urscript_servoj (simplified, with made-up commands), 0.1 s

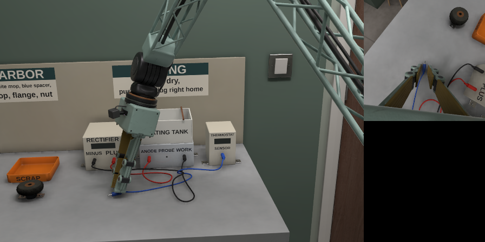R joints -13 35 107 32 36 -96, 761 269 39, 4 32 -95, 99 -12 0, 24. Torso joints 22. Base. Camera -244 693 584, 80 -51 -32, -55 -84 -2
servoj([-0.2189, 0.6182, 1.8652, 0.5545, 0.6220, -1.6779])
rq_move(221)
set_torso([0.022])
set_base([0.000, 0.000, 0.0000])

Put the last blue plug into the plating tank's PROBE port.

servoj([-0.2199, 0.6290, 1.8745, 0.5722, 0.6020, -1.6939])
